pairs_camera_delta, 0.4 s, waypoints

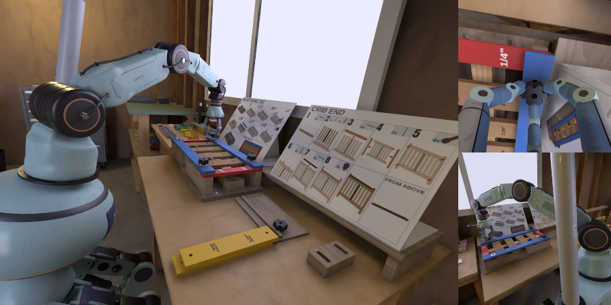R -83 -103 1126, -8 96 28, 99 5 12, 28, tips 0 -22 146, 19 10 145, -19 10 146. Base. Camera 340, 8 -96 -28

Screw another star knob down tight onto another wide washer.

position x=-3 y=+0 z=+5 rotation rx=+0.0 ry=-0.1 rz=-0.1 grip=+3 thumb thumb_x=+0 thumb_y=-2 thumb_z=+0 index index_x=+2 index_y=+1 index_z=+0 middle middle_x=-2 middle_y=+2 middle_z=+0 | base forward=+0 left=+0 turn_left=+0.0
